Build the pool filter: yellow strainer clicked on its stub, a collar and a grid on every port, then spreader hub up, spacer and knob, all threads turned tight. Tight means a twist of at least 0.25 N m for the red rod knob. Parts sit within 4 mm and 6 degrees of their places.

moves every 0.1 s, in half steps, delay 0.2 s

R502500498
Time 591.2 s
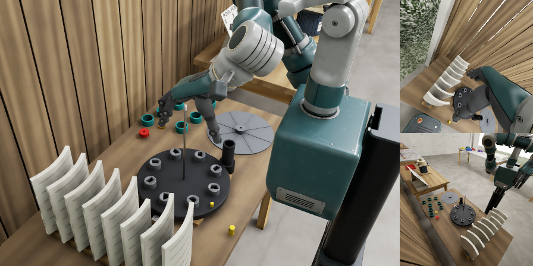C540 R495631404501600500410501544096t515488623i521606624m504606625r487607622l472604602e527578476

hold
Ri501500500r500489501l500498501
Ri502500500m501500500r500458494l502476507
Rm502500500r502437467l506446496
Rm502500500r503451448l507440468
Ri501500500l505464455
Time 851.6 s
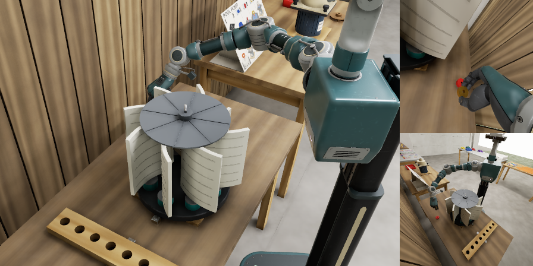C540 R467745573500600500423500437023t515526624i524564626m507563625r491541557l479540553e559665583

R510392474500482498500
R509392470498482500500
R507394462498482500500
R506402452500482500500
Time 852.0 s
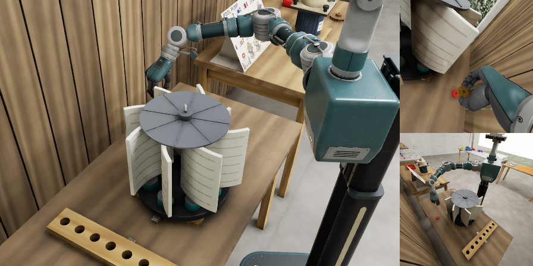C540 R468723567501600500432501426023t515526624i524564626m507563625r490542556l478541551e562658585

R506408440500482500500e483480497
R505418426500484500500e481480495
R507426415500486500500e479484494
R510438407500488498500e476488492
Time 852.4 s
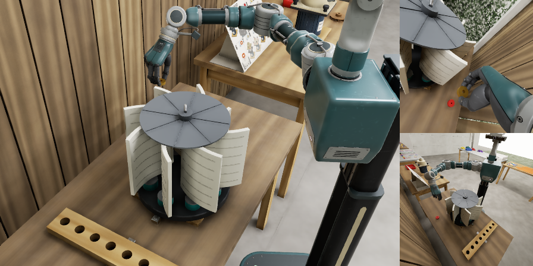C540 R469702558500600500443500418023t515526624i524564626m507563625r490542556l478541551e562654585

R515446404500490500500
R521454401500492500500
R529458401500494500500
R537464402
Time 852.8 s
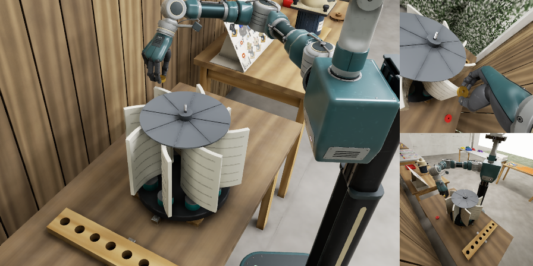C540 R471688539500600500450500413023t515526624i524564626m507563625r490542556l478541551e558650584

R548468402
R555472407
R557478411e498488498
R555486421e496488499
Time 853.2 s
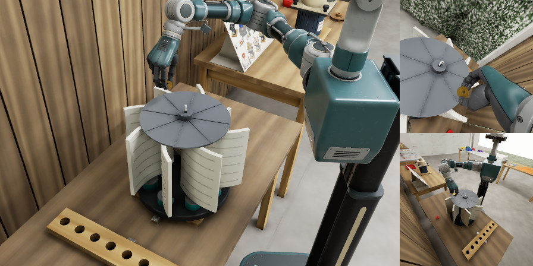C540 R478680518500600500453501412023t515526624i524564626m507563625r490542556l478541551e555649582

R547492435500502500500e496494499
R537500455e498496498
R523508471
R514512485
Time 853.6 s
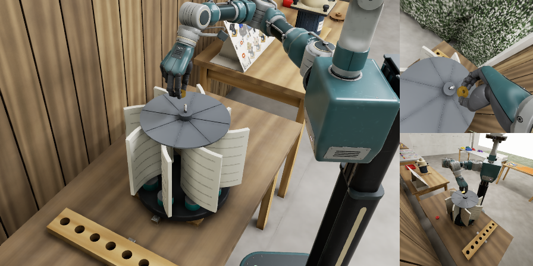C540 R489677502500600500452500412023t515526624i524564626m507563625r490542556l478541551e553647582

R505512493498502500500
R502510498
R502506498
R504504497
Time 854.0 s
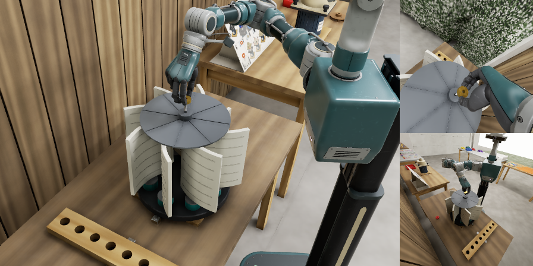C540 R492679498500600500451500413023t515526624i524564626m507563625r490542556l478541551e553647582

hold
hold
R502498498
hold
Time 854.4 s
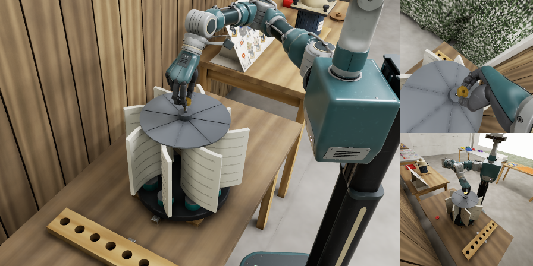C540 R492681498500600499451500413023t515526624i524564626m507563625r490542556l478541551e553647582

hold
R502500498
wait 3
R502500498
R502502498
R502504498
R502504498500500498500
R502506498
R502508498
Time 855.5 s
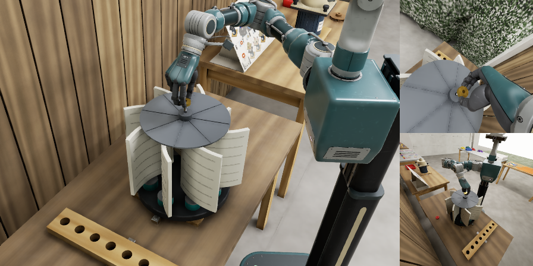C540 R492681498500600499451500413023t515526624i524564626m507563625r490542556l478541551e553648582

R502510498
R502510498
R502508498
R504508497
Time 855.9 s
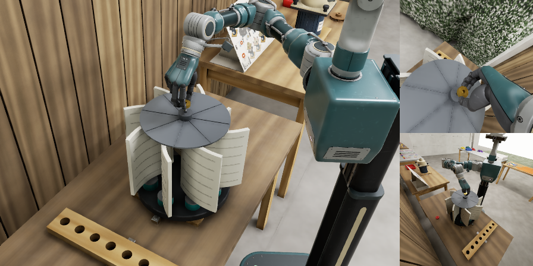C540 R491683498501600499451500413023t515526624i524564626m507563625r490542556l478541551e553648582

R504508497
R502510498
R502510498
R502510498
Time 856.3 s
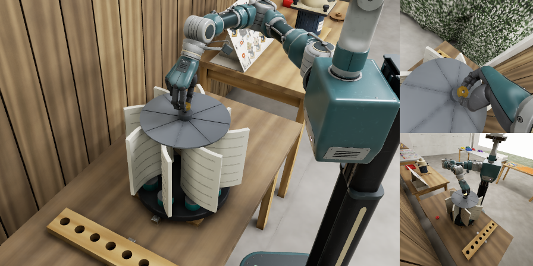C540 R492685498501600499451500413023t515526624i524564626m507563625r490542556l478541551e554649582

R502510498
R502508498
R504508497
R504510497
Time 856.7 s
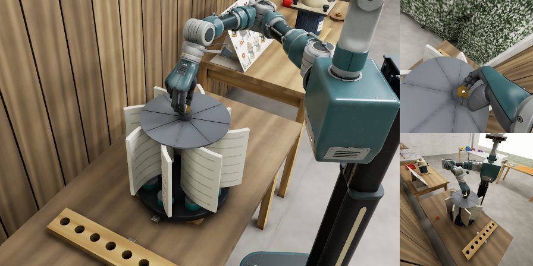C540 R491688498501600499451500413023t515526624i524564626m507563625r490542556l478541551e554650582

R502508498
hold
R502498498t501515496i500492498m499494498r500501500
hold
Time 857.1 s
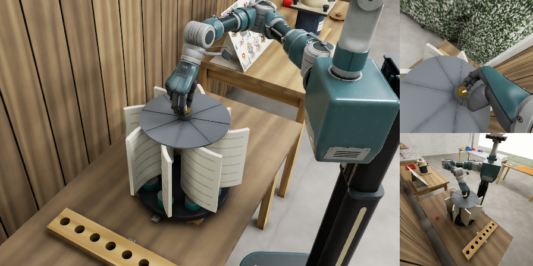C540 R492689498501600499451499413023t515525624i524564626m507563625r490542556l478541551e554650582

hold
hold
hold
hold
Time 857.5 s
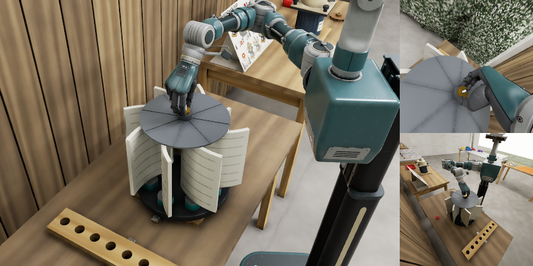C540 R491689498501600499451500413023t515526624i525564626m506562625r490543556l478541551e554650582

R504502497t501511497i499494498m500496498
Rt500503500i500498500m500499500
R502500498t500499500i500501500m500501500
R502498498t500499500i500502500m500502500
R502486498t500499500i500503500m500502500
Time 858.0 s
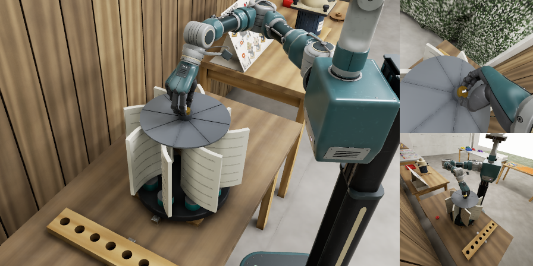C540 R492689498501600499451500413023t515525624i525564626m506562625r490543556l478541551e554650582

R502472498t500498500i500503500m500503500
R502458500t500495500i500508500m500508500r500499502l500499501
R501454504t500490500i499512500m500513500r500500504l500499503
R491466520502502500500t500486500i499515500m500516500r500499503
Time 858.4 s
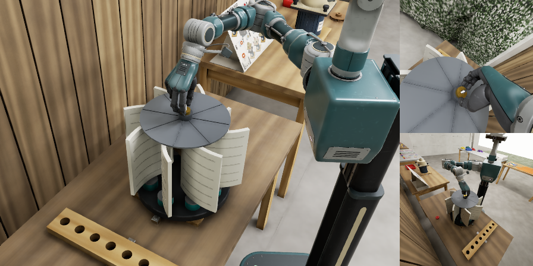C540 R491687498501600499451500413029t515523625i525567626m506565625r490543556l478541551e554650582

R480484538502506500500t500491500r500498506l501499505
R466500563500510500500
R457510581500512500500r500499505l500500503
R451518588500514500500r500500502l500500502
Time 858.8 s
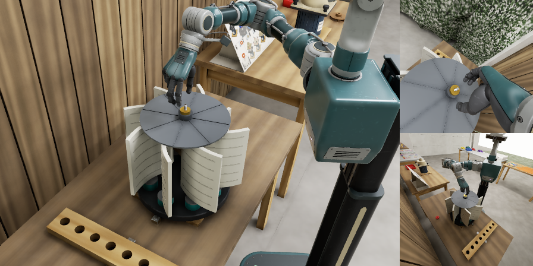C540 R489680503501600500449500414058t515510625i524583626m506582625r490541561l478540555e554648582

R447528589500514502500r500500502l500500502
R444538585500516502500
R445548579502516500500t500501500e502506502
R445558571502516500500
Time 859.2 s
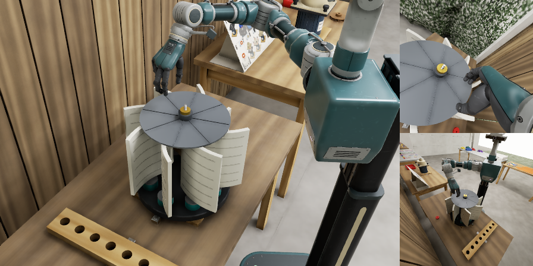C540 R479684521501600499441500419060t515509625i524584626m506584625r490540565l478539558e559650584

R444564565500516502500
R447576558500516502500
R452582551502514502500
R457588546502514502500
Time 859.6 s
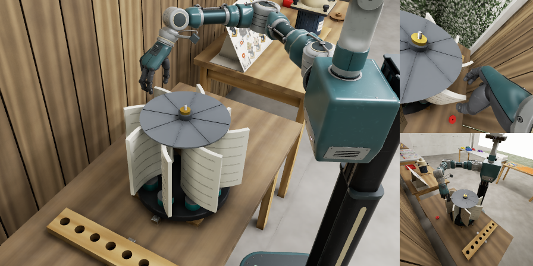C540 R466696538501600499432500427060t515510625i524584626m506584625r490540566l478539559e558652584

R463592541500514502500
R468598538500514502500e475526486
R474600537502514502500e475530484
R480598538502514502500e479538483
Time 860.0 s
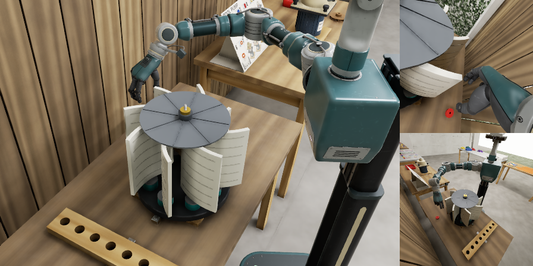C540 R457715548501600499425500434059t515510625i524584626m506584625r490540566l478539559e553658581

R487600539500512500500e478544480
R491600538500512502500e480546479
R494600538500512502500e477552476
R498596533500510502500e481552473
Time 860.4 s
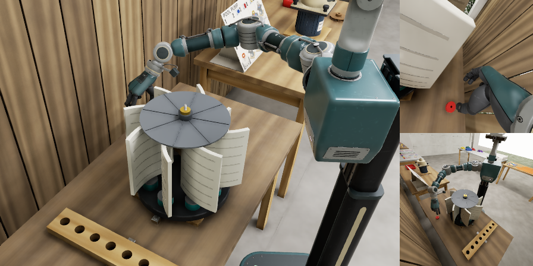C540 R452737557501600500419501442059t515510625i524584626m506584625r490540566l478539559e548665578

R501586526500506502500
R503568516502504500500
R503550508
R502532500500502502500
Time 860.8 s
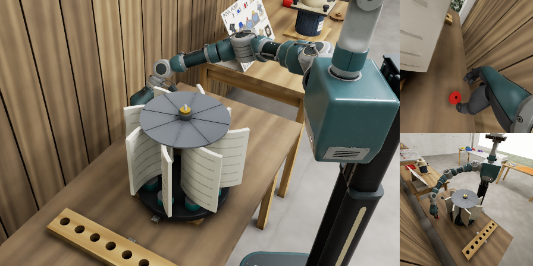C540 R451757565500600499415500447059t515510625i524584626m506584625r490540566l478539559e545675572

R502520498
hold
R502500498
hold
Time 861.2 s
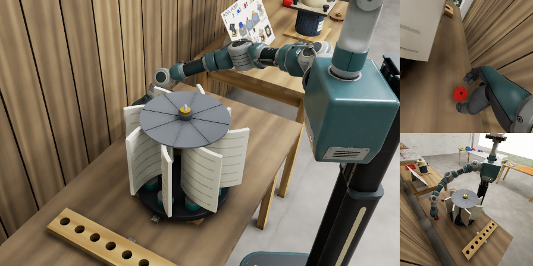C540 R451766566500600500414500449059t515510625i524584626m506584625r490540566l478539559e543681569

hold
R504502497t500504500i499496500m500495500
R504506497
R502510498t500504500i500496500m500495500
R502512498t500504500i500495500m500495500
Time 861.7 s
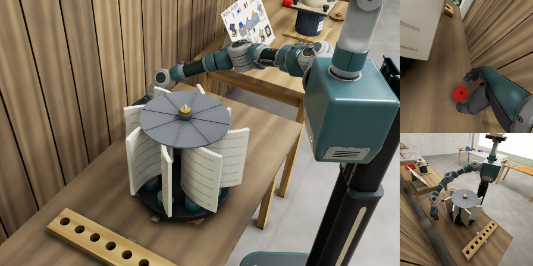C540 R451767566500600500414500449058t515511625i524583626m506582625r490540566l478539559e543681569

R504514499t500504500i500495500m500495500
R504514497t500504500i500494500m501495500
R502510498t500504500i500494500m501495500
R502508498t500504500i500493500m500495500
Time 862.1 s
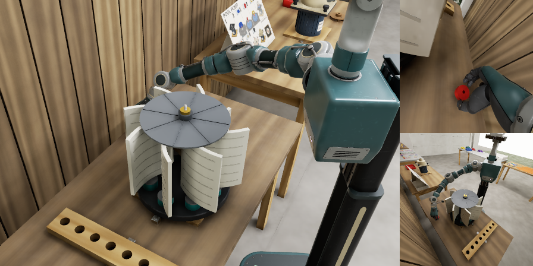C540 R451770566500600500414500449046t515516625i524577626m506575625r490540566l478539559e542683567

Rt500505500i500493500m500495500
Rt500505500i500493500m500495500
Rt500502499i500497499m500499499
Rt501511497i499495498m500496498r500500499l501500499
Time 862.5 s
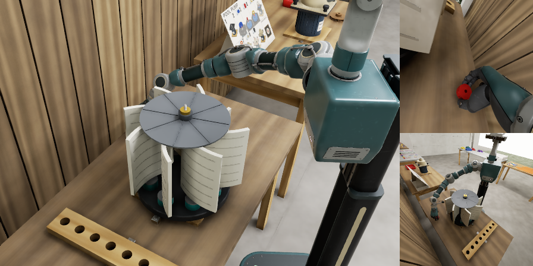C540 R451772566500600500414500449035t515520625i524569626m506569625r490540566l478539559e541685565

Rt502521495i499491497m499493497r500500497l501500497
Rt502526493i498488496m499490496
Rm499489496r500500497l501500497
Ri498487496r500500497
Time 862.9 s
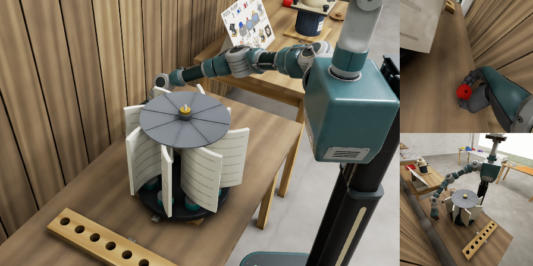C540 R451772566500600500414500449032t515521624i524568625m506568625r490540565l479539558e541685565

Rr500500497l500500498
R504496497r500500497l500500498
hold
Rr500501497l500501498
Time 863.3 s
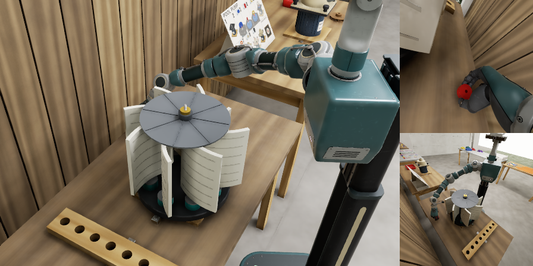C540 R451772566500600500414500449031t515522624i524567625m505568625r490540561l479540555e541685565

hold
hold
R504480497500498500500r500501499l500501499
R503458495500496500500
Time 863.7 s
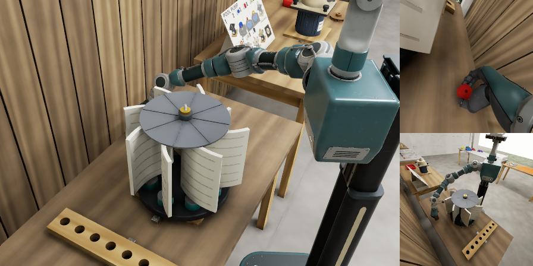C540 R451772566500600500414500449031t515522624i524567625m505568625r490540558l479540552e541685566

R504434487500490500500
R506420477500482500500r499501499e507456525
R507414468500472500500
R507418462500466500500
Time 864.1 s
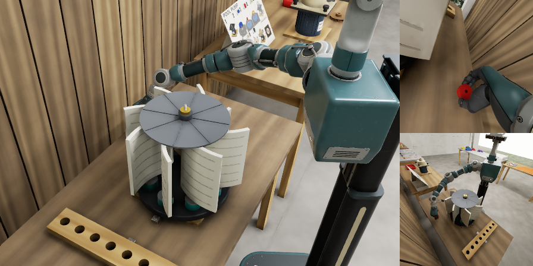C540 R451764565500600500416500445031t515522624i524567625m505568625r490541557l478541551e543681569

R507424458500462500500
R505428460500462500500
R505430460500462500500
R505430459500462498500
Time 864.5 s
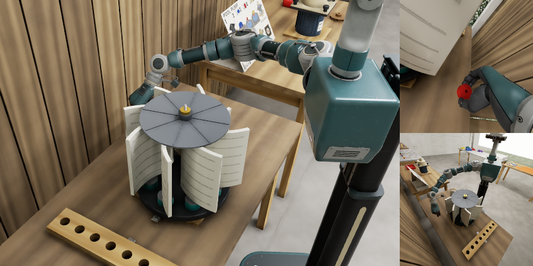C540 R452748558500600500431500427031t515522624i524567625m505568625r490542556l478541551e544672573

R504428457500462498500e472474489
R503424457500462500500
R503422457500464500500
R504420457500464500500
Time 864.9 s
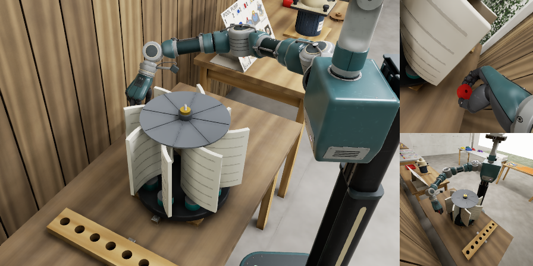C540 R453733550500600500454500411031t515522624i524567625m505568625r490542556l478541551e541667572

R506418456500462500500
R508416456500462500500
R513416457500464498500e472466481
R519416456500464498500
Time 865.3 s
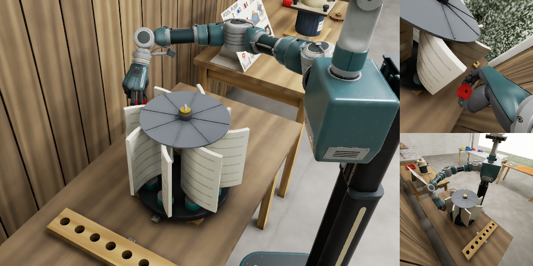C540 R453716541500600500480500402031t515522624i524567625m505568625r490542556l478541551e535662570

R525418457500462500500
R530422454500462500500
R538424453500462500500
R546428449500462500500
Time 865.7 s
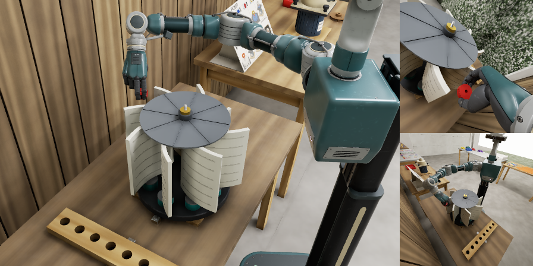C540 R456699532500600500507500400031t515522624i524567625m505568625r490542556l478541551e531655567

R553436446500464498500e493474495
R559442443500464498500
R566452439500464498500
R574462436500464500500
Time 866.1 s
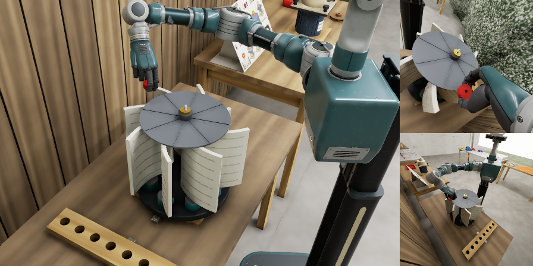C540 R465684522500600500534500406031t515522624i524567625m505568625r490542556l478541551e529650566

R578472433500464500500
R580480433500466500500
R569492441500472498500
R555502454500478498500
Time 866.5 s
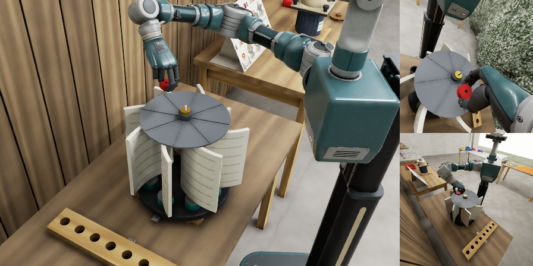C540 R480675509500600500558500419031t515522624i524567625m505568625r490542556l478541551e529648566

R537510469500486498500e498500500
R523514482
R511514492500498500500
R504514497
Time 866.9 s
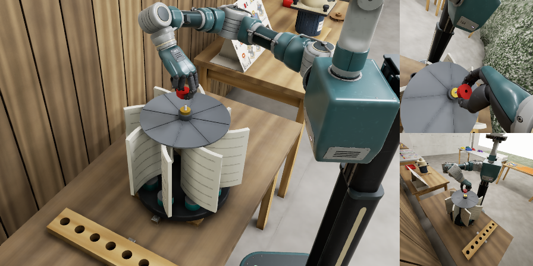C540 R491675499500600500571500430031t515522624i524567625m505568625r490542556l478541551e528649565

R502510498
hold
hold
R504500497
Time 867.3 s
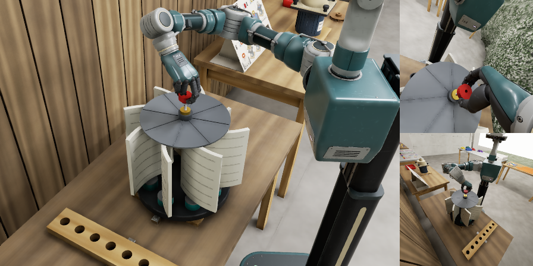C540 R492678498501600500572500430031t515522624i524567625m505568625r490542556l478541551e529650565

hold
hold
R502498498
hold
hold
R502500498
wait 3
R502500498
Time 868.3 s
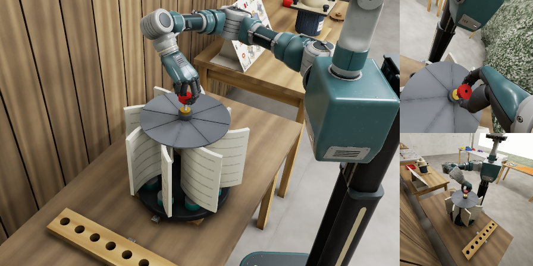C540 R492678498500600500572500430031t515522624i524567625m505568625r490542556l478541551e529650565

R502504498
R502506498
R504506497
R504506497
R504508497
R502510498
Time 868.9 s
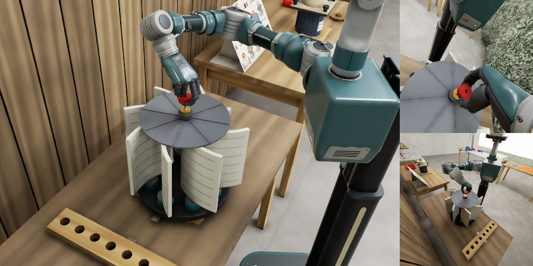C540 R492679498500600500572500430031t515522624i524567625m505568625r490542556l478541551e529650565

R502510498498500498500
R502510498
R502508498500500500500
R501508496
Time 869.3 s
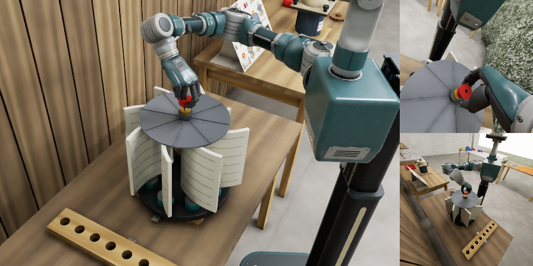C540 R492682498501600500572499430031t515522624i524567625m505568625r490542556l478541551e529651566

R501508496
R501508496
hold
R502498498
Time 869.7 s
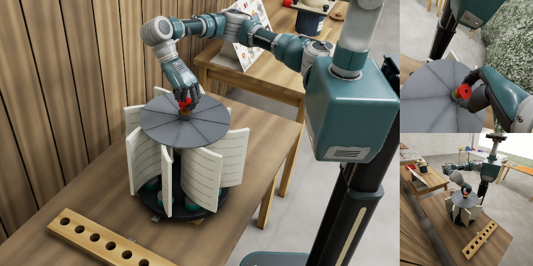C540 R492684498501600500572499430031t515522624i524568625m506568625r490542556l478541551e529652566

hold
R501500496
hold
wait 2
R501500496500520500500
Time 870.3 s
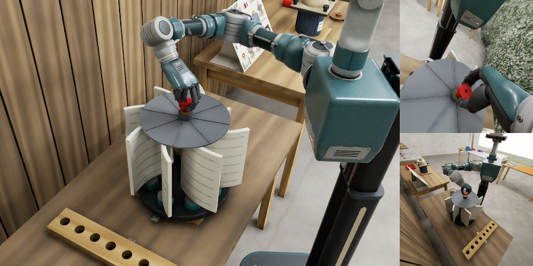C540 R492684498501600500572499430031t515522624i524567625m506568625r490542556l478541551e529652566

R501500496500544500500
R502500498500570502500
R502500498500590502500
R502500498500600500500e574490552
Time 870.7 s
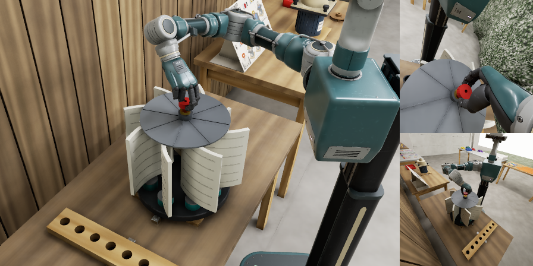C540 R492684498501600500556499417031t515522624i524567625m506568625r490542556l478541551e532653568

R502500498500602500500
R502500498500602500500
R502500498498602500500
R502500498500600500500
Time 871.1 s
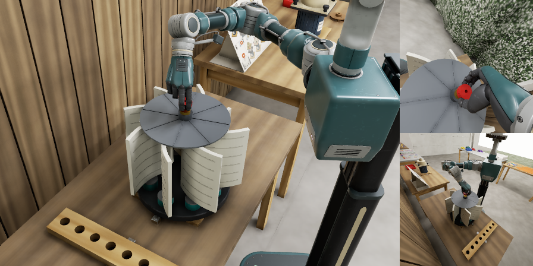C540 R492684498501600500487500401031t515522624i524567625m506568625r490542556l478541551e546651578

R502500498500598500500
R502500498500596500500e505488503
R502500498500596500500
R502500498500600500500
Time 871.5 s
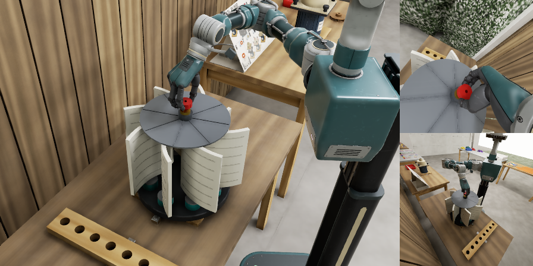C540 R492684498501600499425500434031t514522624i524567625m505568625r490542556l478541551e555649582

R502500498502602500500e433486465
R502500498502602500500
R502500498502602500500e410482437
R503500495502602498500e414454430
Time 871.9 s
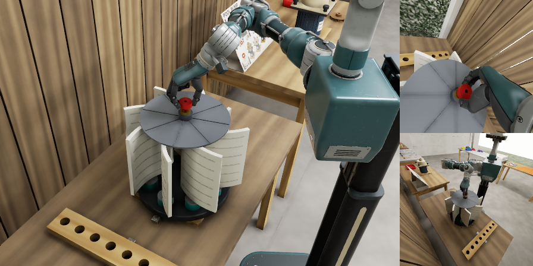C540 R492684498500600499400500499031t514522624i524567625m505568625r490542556l478541551e546646578

R503500495502602498500e428422427
R504500497502590500500e449414432
R504498497504574499500e468422445
R504498497502546498500t506524493i498486496m501488496r500501499
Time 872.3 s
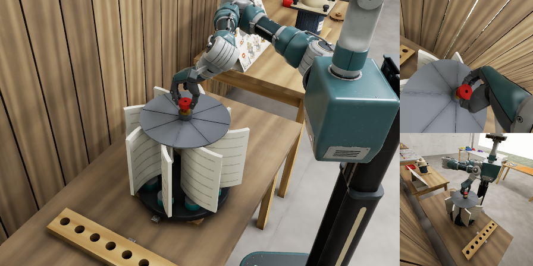C540 R492684498500600499425501566030t513523624i524567625m505569625r490542556l478541551e529637565

Re495480485
hold
hold
Rt504520495i497488497m500490497
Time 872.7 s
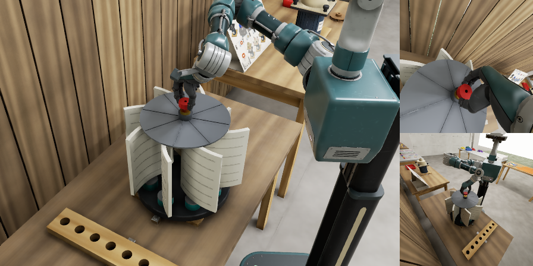C540 R492684498500600500446500584031t514523624i524567625m507568625r490543556l478541551e525626557

R503498495502498498500t501509499i499495499m500496499e504486501
R503498495502480498500t500499500i501500500m499500500e518470509
R503500495500458500500t500499500i501501500m500501500e535466524
R504500497498430500500t500498500i500501500m500501500
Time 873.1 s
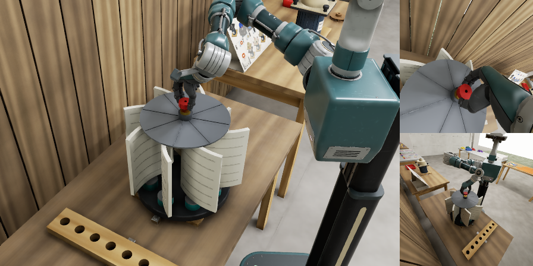C540 R492684498500600500444500583032t514522624i524568625m507569625r490543556l478541551e525625556

R504500497500408498500t500498500i499502500m501502500
R502500498500400500500t500496500i499504500m500504500r500500501
R504500497500398500500t500497500i500506500m500504500r500499502l500499504
R504500497500396500500r500498506l500499503
